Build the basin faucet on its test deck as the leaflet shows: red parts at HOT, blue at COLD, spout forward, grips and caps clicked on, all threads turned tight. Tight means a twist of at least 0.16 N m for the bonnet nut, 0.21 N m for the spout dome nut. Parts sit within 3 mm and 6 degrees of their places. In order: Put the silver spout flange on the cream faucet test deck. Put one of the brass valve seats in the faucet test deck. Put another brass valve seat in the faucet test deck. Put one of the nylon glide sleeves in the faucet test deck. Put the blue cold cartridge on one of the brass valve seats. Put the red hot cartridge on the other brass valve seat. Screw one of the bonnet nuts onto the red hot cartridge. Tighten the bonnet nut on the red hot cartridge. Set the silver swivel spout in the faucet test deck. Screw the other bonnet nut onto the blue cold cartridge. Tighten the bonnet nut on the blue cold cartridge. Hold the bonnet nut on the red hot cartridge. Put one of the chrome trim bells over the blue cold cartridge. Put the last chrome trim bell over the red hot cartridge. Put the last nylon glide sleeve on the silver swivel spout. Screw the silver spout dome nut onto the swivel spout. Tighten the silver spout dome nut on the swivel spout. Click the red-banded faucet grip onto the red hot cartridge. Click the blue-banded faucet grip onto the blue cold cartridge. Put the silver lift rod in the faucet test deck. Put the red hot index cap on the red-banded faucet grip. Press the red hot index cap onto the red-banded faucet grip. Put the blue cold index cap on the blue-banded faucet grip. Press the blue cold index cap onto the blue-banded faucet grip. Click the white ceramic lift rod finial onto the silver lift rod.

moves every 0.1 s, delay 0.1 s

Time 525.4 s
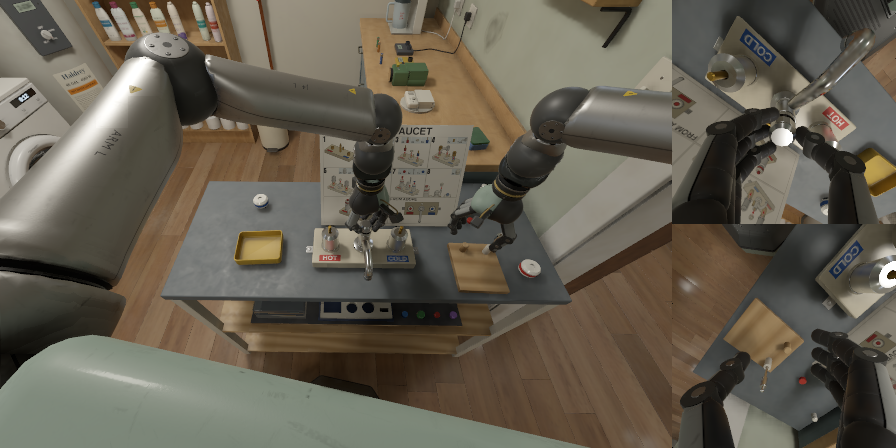C554 R586629337500600500430500571070t500452646i523539647m500540647r477539647e623531279 L521638349502600503418504442025t500521645i523486645m500478647r477485646e453539330 E511553

Rt500502499i500496499m500496499r500496499 L499499499
Ri500499500m500499500r500499500
Rt500504500 L499499499
Rt500505500i500501500m500501500
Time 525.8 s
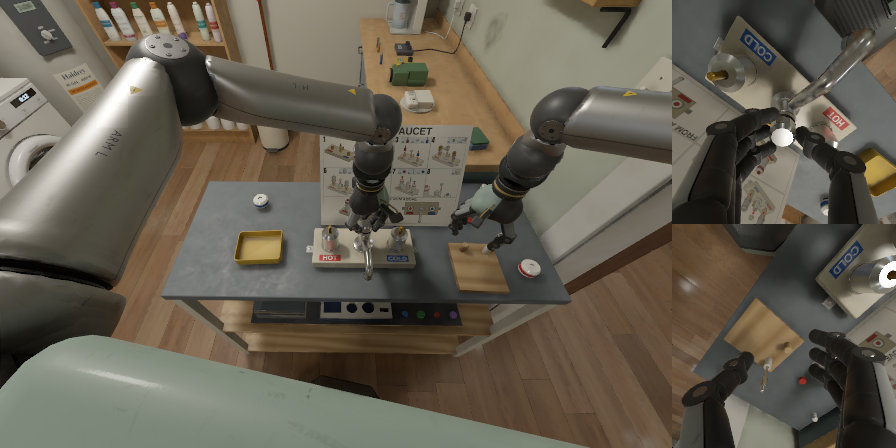C554 R586629338500600500430500571063t500456645i523536646m500537647r477536646e623531279 L521638349502600503418504442025t500521645i523486645m500478647r477485646e453539330 E511553

Rt500503500i500499500m500499500r500499500
Rt500505500i500498500m500497500r500498500
Rt500502500i500501500m500500499r500501500 L499499498500503500500
Rt500501500m500501500r500501500 L499499498500517500500
L499499499500533500500
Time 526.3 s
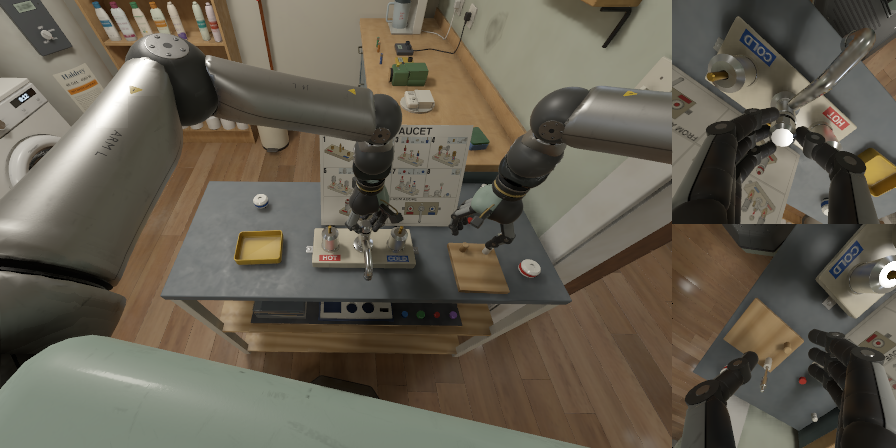C554 R586629337500600500430500571057t500461645i523536647m500536647r477536647e623531279 L521638349502600503417504444025t500521645i523486645m500478647r477485646e452539330 E511553

L499499499500546500500
L499499499500553500500e506486497
L499499499501555501500
L499499499501556501500
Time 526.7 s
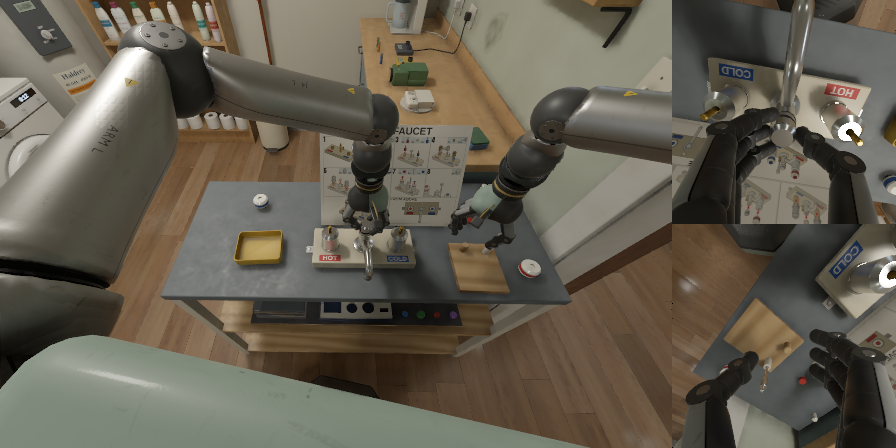C554 R586629337500600500430500571059t500461645i523537646m500538647r477537647e623531279 L521638349504600501400504503025t500521645i523486645m500478647r477485646e453534329 E511553

L499499499500556500500
L499500499500555500500e513487495
L500500499500556501500
L500499499501556501500
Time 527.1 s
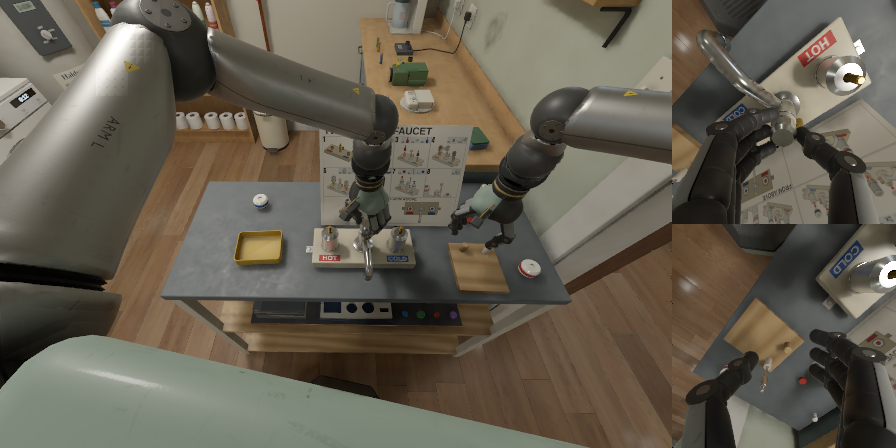C554 R586629337500600500430500571059t500461645i523537646m500538647r477537647e623531279 L521638349503600498435504575025t500522645i523486645m500478647r477485646e457528327 E511553

L500500499500556500500e512494496
L500500499500556500500t500492498r500501499e509499498
L500500499500556500500e508502499
L500500499501556500500e507502499
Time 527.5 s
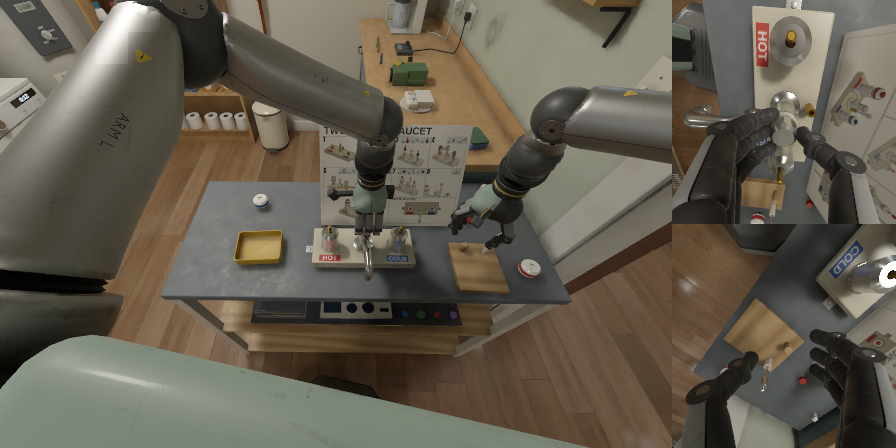C554 R586629337500600500430500571059t500461645i523537646m500538647r477537647e623531279 L521638349500600496512504599025t500522645i523486645m500479647r477485646e462524325 E511553

L500500498501556500500e506504500
L500499498501556500500e507501499
L500500498500555500500e507499498
L499500497500556501500e505502499
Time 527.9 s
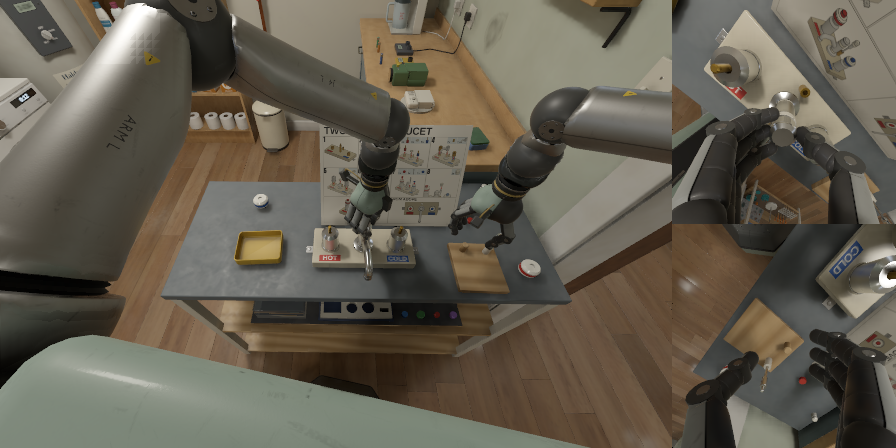C554 R586629337500600500430500571059t500461645i523537646m500538647r477537647e623531279 L521638349498600497582504558025t500521645i523486645m500478647r477486645e464525325 E511553

L499499497501556500500e504500499
L499500498501556500500e503499499
L499500498500556500500e501503501
L499500498500556500500t500494498m500510497e500500500
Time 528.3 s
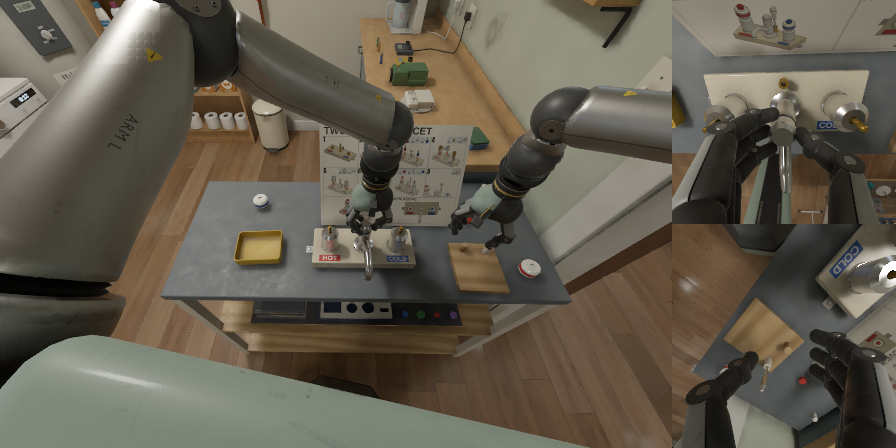C554 R586629337500600500430500571059t500461645i523537646m500538647r477537647e623531279 L521638349496600500597504478025t500521645i523486645m500478647r477486645e465523324 E511553

L498500498500556500500e499499500
L498500498501554500500t500496499m500508498
L498500498501545500500t500499500m500503500
L498500498500534500500t500501500m500500501
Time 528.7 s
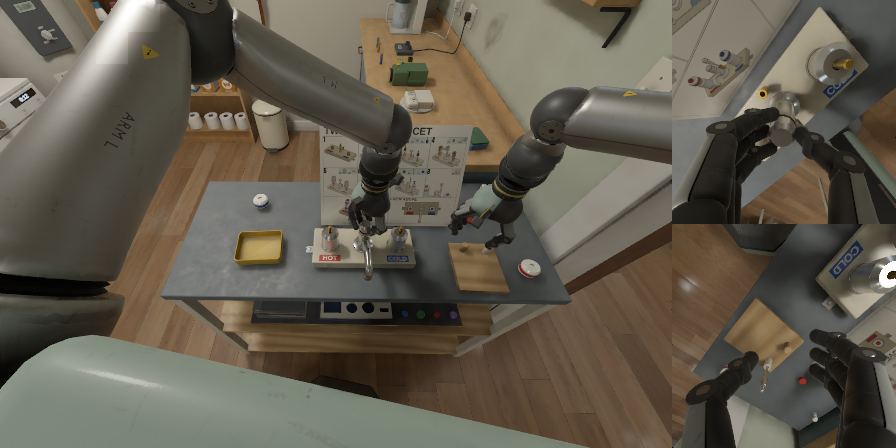C554 R586629337500600500430500571059t500461645i523537646m500538647r477537647e623531279 L521638348497600503550503413025t500520645i523486645m500477647r477486645e465522324 E511553

L499500499500518500500i500499500m500499500r500499500
L499500499500506500500t500501500i500498500r500498500
Lt500502500m500500499
Lt500504500i500496500m500498499r500496500
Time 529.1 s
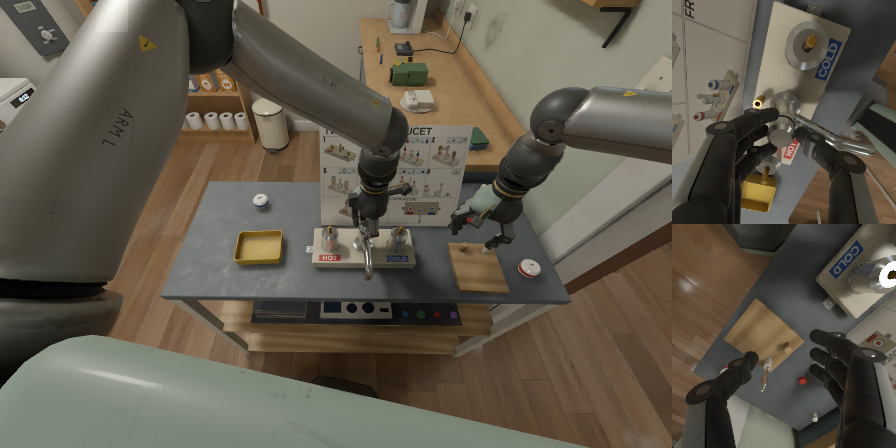C554 R586629337500600500430500571059t500461645i523537646m500538647r477537647e623531279 L521638348498600503520504402029t500522645i523485645m500475648r477485645e466519323 E511553

Lt500507500i500491501m500495499r500491501
Li500490501m500494499r500491501
Lm500497500r500492502
L499499500500496500500m500501500r500495501
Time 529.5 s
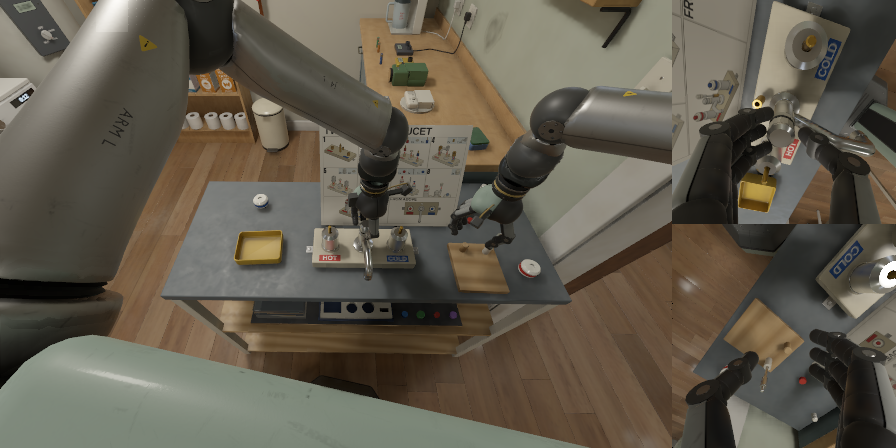C554 R586629337500600500429500571059t500461645i523537646m500538647r477537647e623531279 L521638348498600503520503402038t500527645i523478646m500471647r477478646e466519323 E511553

L499499500500482500500m500503500
L500499500501466500500
L500499500501454500500i500499500m500502500
L500499500501448500500
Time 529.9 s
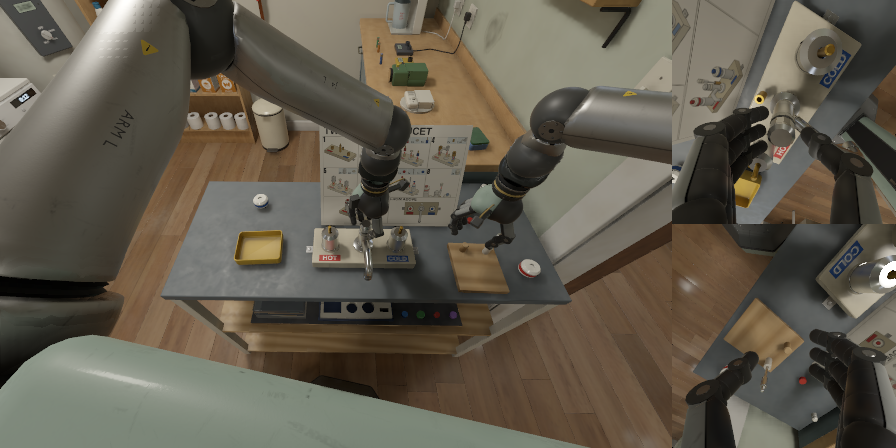C554 R586629337500600500430500571059t500461645i523537646m500538647r477537647e623531279 L521638349497600503545504411039t500529645i523474646m500472647r477474647e465522324 E511553

L499499500500445500500
L499499500500444500500
L499499501500445500500
L499499501501445500500
